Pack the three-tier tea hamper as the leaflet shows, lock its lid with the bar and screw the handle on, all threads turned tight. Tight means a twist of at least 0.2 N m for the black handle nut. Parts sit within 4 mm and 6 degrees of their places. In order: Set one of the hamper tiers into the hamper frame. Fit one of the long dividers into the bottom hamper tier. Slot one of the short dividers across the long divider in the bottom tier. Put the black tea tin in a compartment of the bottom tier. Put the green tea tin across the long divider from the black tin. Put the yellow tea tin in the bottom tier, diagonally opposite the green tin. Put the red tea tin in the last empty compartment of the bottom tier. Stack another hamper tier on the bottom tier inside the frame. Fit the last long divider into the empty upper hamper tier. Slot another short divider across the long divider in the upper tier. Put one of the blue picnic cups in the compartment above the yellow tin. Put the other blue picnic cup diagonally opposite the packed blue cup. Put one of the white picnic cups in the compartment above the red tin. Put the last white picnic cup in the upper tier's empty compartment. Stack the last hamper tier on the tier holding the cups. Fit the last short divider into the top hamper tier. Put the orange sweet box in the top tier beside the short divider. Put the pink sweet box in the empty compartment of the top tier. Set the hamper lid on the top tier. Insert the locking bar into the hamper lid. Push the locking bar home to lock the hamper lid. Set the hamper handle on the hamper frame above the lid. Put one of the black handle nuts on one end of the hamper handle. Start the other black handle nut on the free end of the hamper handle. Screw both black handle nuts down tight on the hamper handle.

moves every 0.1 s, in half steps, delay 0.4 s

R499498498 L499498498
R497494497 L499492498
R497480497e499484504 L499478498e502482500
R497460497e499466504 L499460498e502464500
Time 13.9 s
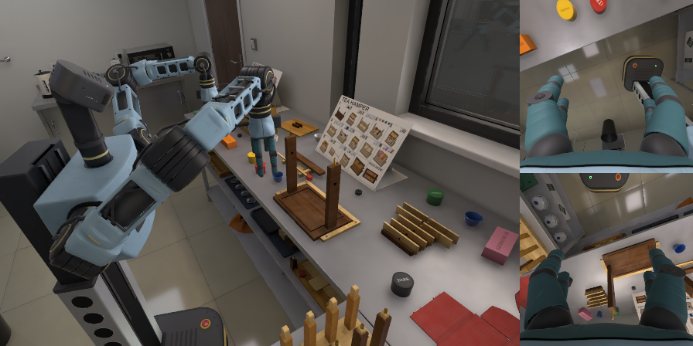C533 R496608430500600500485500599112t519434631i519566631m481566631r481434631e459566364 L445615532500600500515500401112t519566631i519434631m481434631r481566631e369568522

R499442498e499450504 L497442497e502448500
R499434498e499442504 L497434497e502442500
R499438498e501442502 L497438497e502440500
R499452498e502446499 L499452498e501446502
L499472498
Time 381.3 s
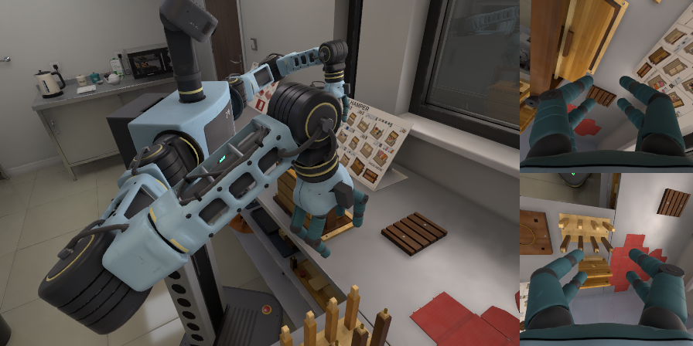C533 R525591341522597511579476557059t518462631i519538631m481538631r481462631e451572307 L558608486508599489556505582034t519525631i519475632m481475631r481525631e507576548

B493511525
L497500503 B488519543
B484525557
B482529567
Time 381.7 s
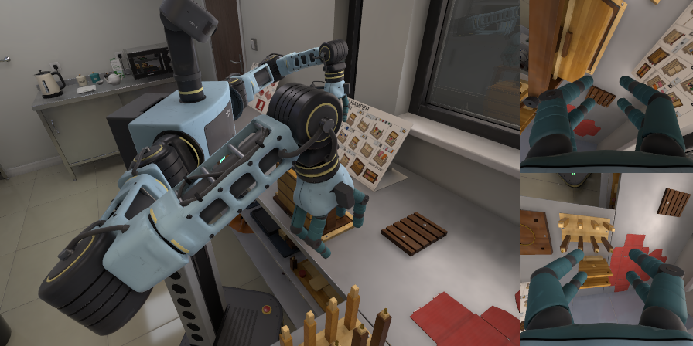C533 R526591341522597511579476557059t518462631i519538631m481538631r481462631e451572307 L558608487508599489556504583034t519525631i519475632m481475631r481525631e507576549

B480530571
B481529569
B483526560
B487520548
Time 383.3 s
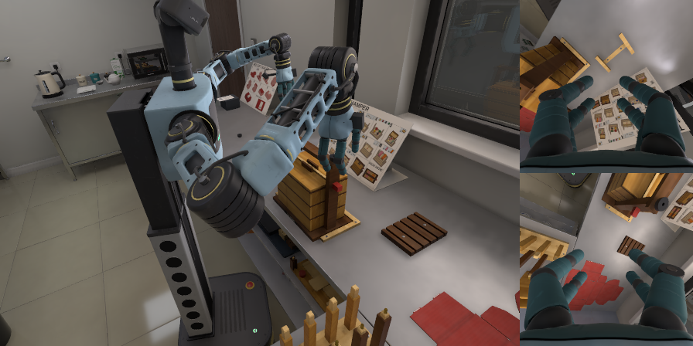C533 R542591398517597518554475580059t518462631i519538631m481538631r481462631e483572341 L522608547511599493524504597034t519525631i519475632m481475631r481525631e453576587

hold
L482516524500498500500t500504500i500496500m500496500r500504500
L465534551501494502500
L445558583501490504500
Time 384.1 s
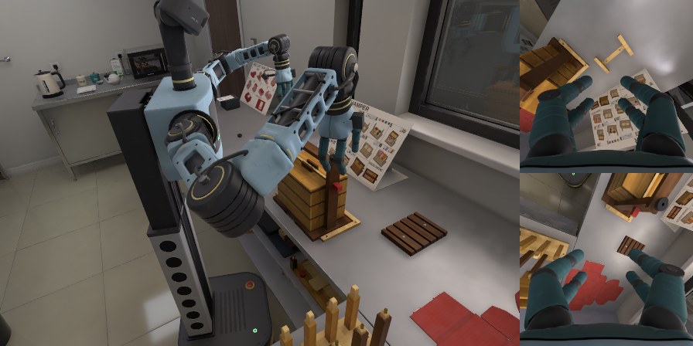C533 R542591398517597518554475580059t518462631i519538631m481538631r481462631e483572341 L521610549511599493523504597039t519528631i519472632m481473631r481527631e450576588

L413588631503486505500e402498478
L413590631505484505500e415502477
L411590631505484505500
L411590631505484505500
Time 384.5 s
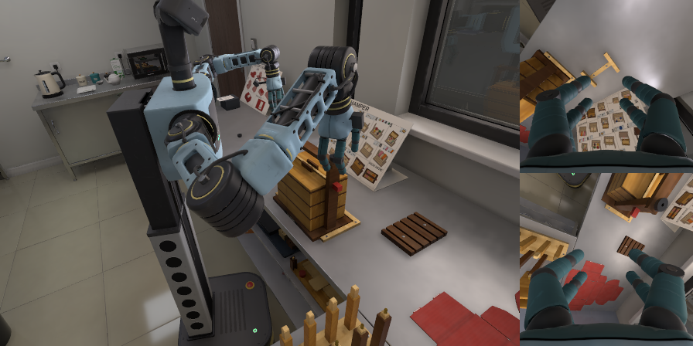C533 R542591399517597518554475580059t518462631i519538631m481538631r481462631e483572341 L510622567509599494517504599042t519529631i519471632m481471631r481528631e431578588

L411590631505486505500
L413590631505486505500
L413590631503484505500
L413588631503484505500e503506503
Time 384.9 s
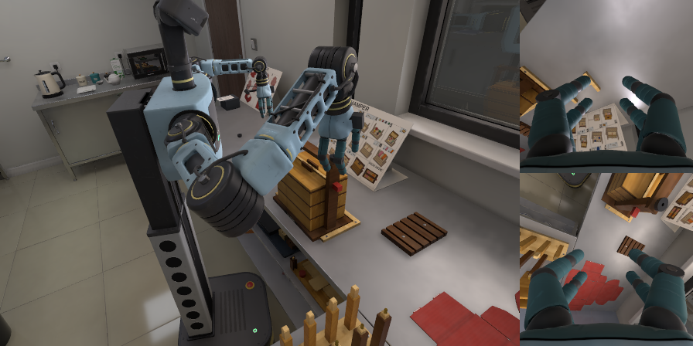C533 R542591399517597518554475580059t518462631i519538631m481538631r481462631e483572341 L495638590507600496508504600042t519529631i519471632m481471631r481528631e414578584

L413588631505484505500e515512508
L413588631505486505500
L415590630505486505500
L416590626505486505500
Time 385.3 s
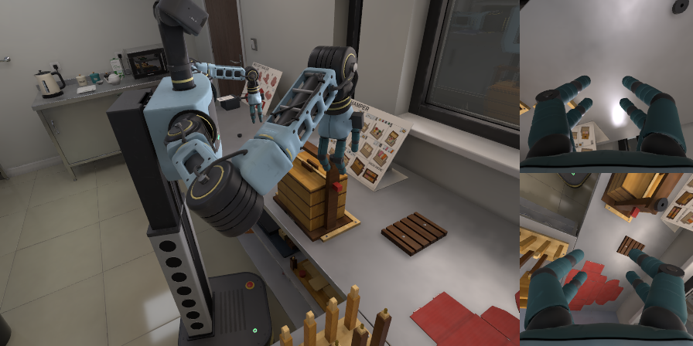C533 R542591399517597518554475580059t518462631i519538631m481538631r481462631e483572341 L484650608504600497501503600042t519529631i519471632m481471631r481528631e412577583

L422588617505486505500
L440576595505488503500
L459562566
L480538538
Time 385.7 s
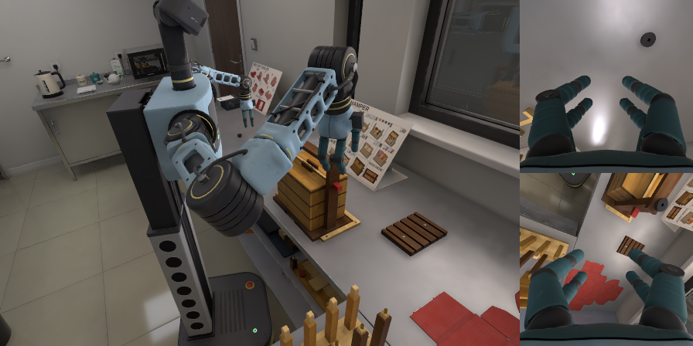C533 R542591399517597518554475580059t518462631i519538631m481538631r481462631e483572341 L470664628502600497493503600042t519529631i519471632m481471631r481528631e415579584

L491520518
hold
hold
hold
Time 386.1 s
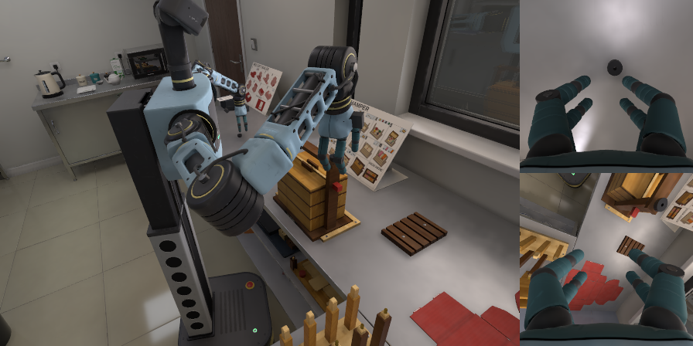C533 R542591399517597518554476580059t518462631i519538631m481538631r481462631e483572341 L460677644500600498486502599042t519529631i519471632m481471631r481528631e428583588

hold
hold
L500498498
L501498496
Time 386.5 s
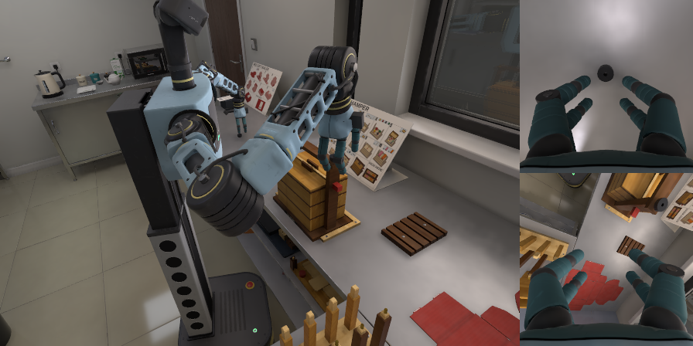C533 R542591399517597518554476580059t518462631i519538631m481538631r481462631e483572341 L459680647500600499486501599042t519529631i519471632m481471631r481528631e431584588

L501496496
L501496496
hold
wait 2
L499518498
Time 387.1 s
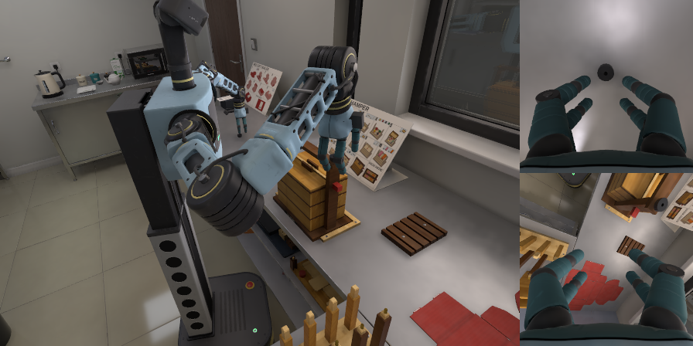C533 R542591399517597518554476580059t518462631i519538631m481538631r481462631e483572341 L459680646500600500486500599042t519529631i519471632m481471631r481528631e431584588

L497536497
L497548497
L496544499
L498530500
L498516500
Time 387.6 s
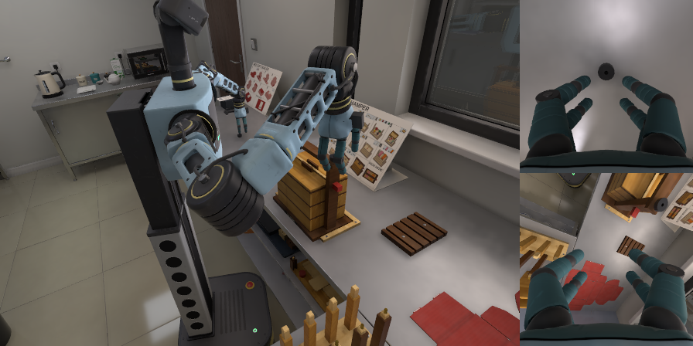C533 R542591399517597518554476580059t518462631i519538631m481538631r481462631e483572341 L459680646500600500486500599042t519529631i519471632m481471631r481528631e431584588

hold
hold
hold
hold
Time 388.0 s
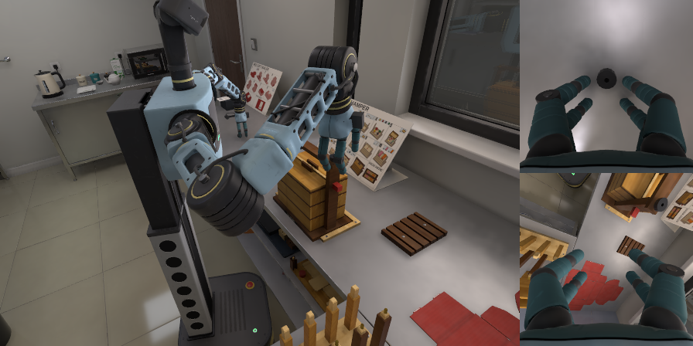C533 R542591399517597518554476580059t518462631i519538631m481538631r481462631e483572341 L459687646500600499486501599042t519529631i519471632m481471631r481528631e438587588

L499500498t500495500i500506500m500506500r500494500
Lm500510500
L499500498t500495500m500505500
Lt500495500i500506500m500505500r500494500
Lt500495500i500505500m500503500
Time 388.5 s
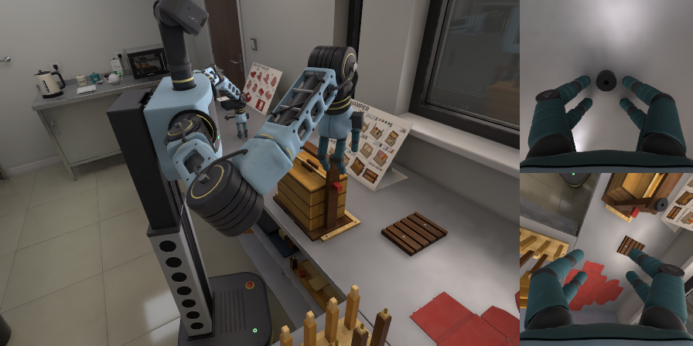C533 R542591399517597518554476580059t518462631i519538631m481538631r481462631e483572341 L459688646500600500486500599042t519529631i519471632m481471631r481528631e438588588

Lt500496499i500506498m500506499r500494498
Lt500497500i500503500m500502500r500498500
Lt500496499i500506499m500504499r500495499
Lt500493498i500510497m500508497r500491497
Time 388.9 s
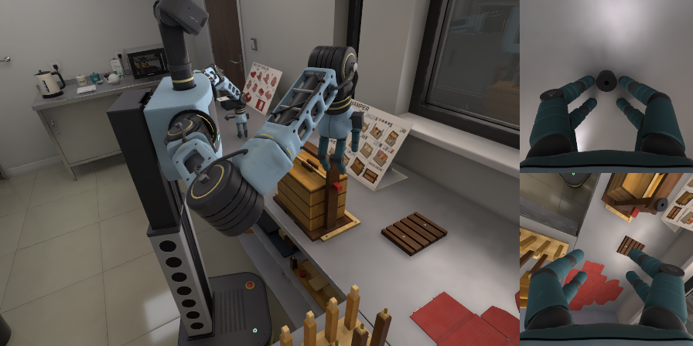C533 R542591399517597518554476580059t518462631i519538631m481538631r481462631e483572341 L459688646500600500486500599030t519523631i519477631m481478631r481523631e439588588

L499494498t500492497i500513495m500511496r500488496
L499472498t500494498i500510497m500506498r500494498
L499442494t500495499i500508498m500501500r500499500
L508402477t500496500i500506499m500496502r500504502
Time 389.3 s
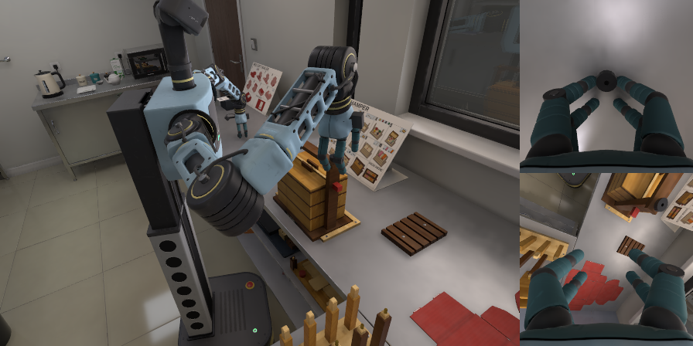C533 R542591399517597518554476580059t518462631i519538631m481538631r481462631e483572341 L459688646500600500486500599023t518520631i519480631m481482631r481518631e439588588

Re498500500 L515372456500502500500t500497500i500505499m500495502r500505502e385452482
L530364427502506500500t500498500i500504499m500495502
L543372399502508500500t500498499m500496501r500504501
L555394373502512500500i500503499
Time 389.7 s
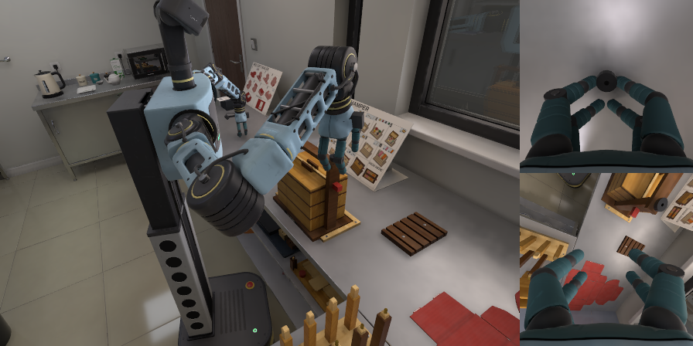C533 R542591399517597518554476580059t518462631i519538631m481538631r481462631e483572341 L459684646500600499486501599022t519519631i519481631m481490628r481510628e432584588

L563414357500512500500t500498499
L566428345498514500500m500498500e456480479
L567436341498514500500i500503499r500502500e471488485
L568438339498514500500t500499500e485496492
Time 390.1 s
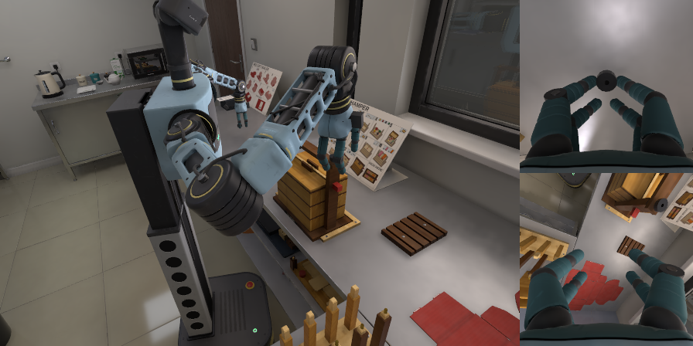C533 R542591399517597518554476580059t518462631i519538631m481538631r481462631e483572341 L463667637500600500487500599023t518520632i519481632m481485630r481514630e418578585

L568438339498514500500
L573438343496514499500t500498499r500499500
L578438346496514501500t500497499i500504499m500502500
L589438353496514501500i500505499r500498500
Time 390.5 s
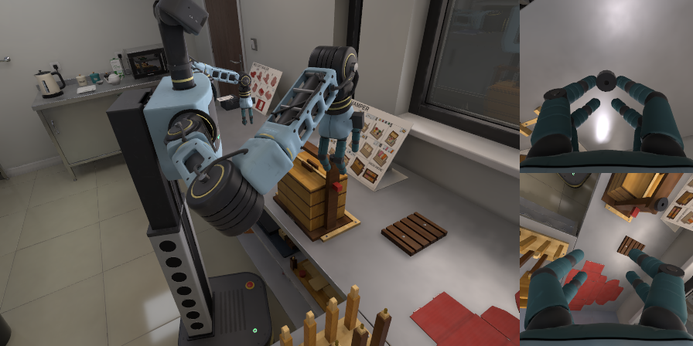C533 R542591399517597518554476580059t518462631i519538631m481538631r481462631e483572341 L473655615500600501494499600023t519520631i519480632m481483630r481516630e409574581

L600438360498514501500t500496499i500506498m500503499r500497499e592524537
L603438362498514500500
L604440360498514500500t500497499i500505498m500501500r500499500
L597442355498514500500i500504499m500499501r500501501
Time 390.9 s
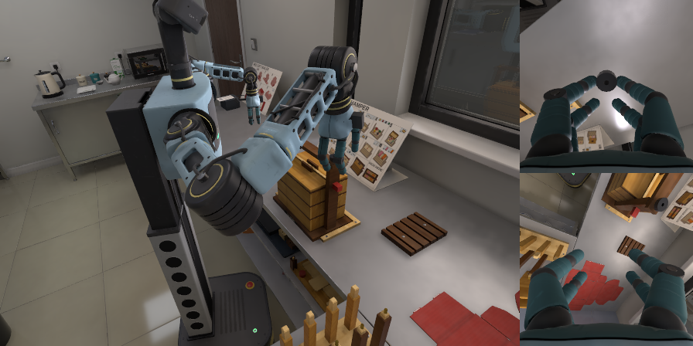C533 R542591399517597518554476580059t518462631i519538631m481538631r481462631e483571341 L484645591500600501501499600023t519520631i519480631m481482630r481516630e410574582

L586444348498514500500t500498500i500503499r500502501
L573446343498512500500m500498501e657516499
L564446338498512500500e658508485
L551444333498512500500t500498499r500501500e660498469
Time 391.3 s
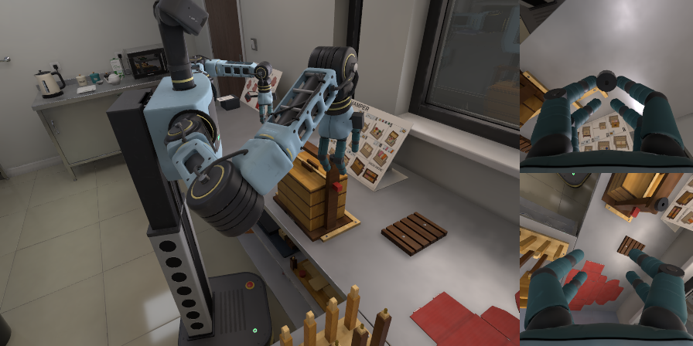C533 R542591399517597518554476580059t518462631i519538631m481538631r481462631e483572341 L500636570500600501508499600022t519519631i519481631m481485630r481514629e426577587

L541442331498512500500i500503499m500499500r500501500e659494454
L529440330498514500500e651484438
L521440330498514500500t500499500
L524440333498514500500t500498500
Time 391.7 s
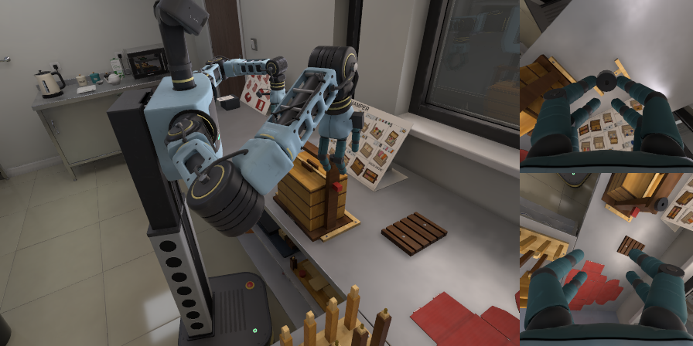C533 R542591399517597518554476580059t518462631i519538631m481538631r481462631e483572341 L513627547500600501515499599023t518520631i519480631m481483631r481515630e449580588

L528444342498514500500t500497500i500505499m500502500r500498500e628460397
L530458369498512500500t500497499m500502499e598462410
L527476404i500504499m500501500r500499500e567464428
L518490443t500498499r500501500e537480456
